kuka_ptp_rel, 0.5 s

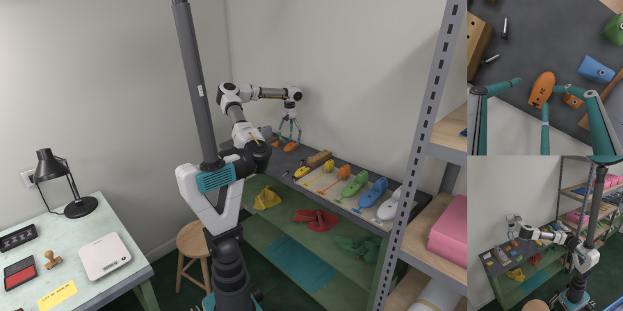R joints 121 7 95 102 69 79 64, 415 -646 41, 0 1 -100, 98 18 0, 61, tips 0 -62 200, 21 12 200, -21 12 199. Torso joints 238. Base. Camera -764 304 813, 78 -39 -49, -49 -87 -9

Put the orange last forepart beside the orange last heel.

PTP_REL {A1 -0.39, A2 0.10, A3 0.29, A4 -0.75, A5 0.28, A6 0.04, A7 0.65}
GRIP(61.9)
